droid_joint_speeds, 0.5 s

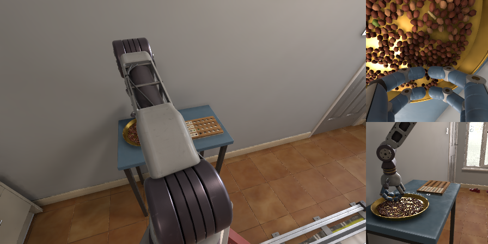R joints 46 68 73 -22 38 6, 647 -539 18, -13 -20 -97, 83 -56 0, 3, tips 18 -10 131, 18 10 131, -18 10 131, -18 -10 131. Torso joints 527. Head -69 42. Camera 173 112 707, 27 -70 -66, -93 -36 0

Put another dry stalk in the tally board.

[0.00, 0.03, 0.00, -0.03, -0.04, -0.01, 0.98, 0.000, 0.000, 0.000, 0.000, 0.000, 0.000, 0.000, 0.000, 0.000, 0.000, 0.000, 0.000, 0.000, 0.00, 0.00]
